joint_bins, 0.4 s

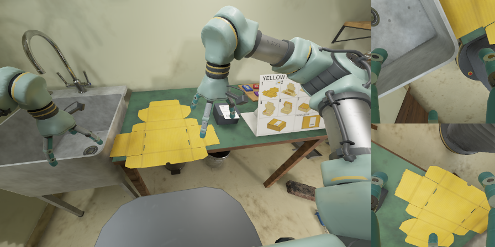R joints 104 35 -78 110 -120 132 121, 429 -142 226, 0 0 -100, 0 100 0, 142, tips 0 -82 147, 71 41 147, -71 41 147. L joints 91 60 -81 105 -130 124 -89, 467 351 122, 0 0 -100, 0 -100 0, 142, tips 0 82 147, 71 -41 147, -71 -41 147. Torso joints 280. Base. Head -9 43. Camera 108 -10 520, 71 -11 -69, -15 -99 0

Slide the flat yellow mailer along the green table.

123 121 124 123 125 122 121 255 128 128 128 128 128 128 128 128 128 124 123 134 118 133 128 143 252 128 124 130 122 131 130 134 131 130 128 128 128 128 128 128
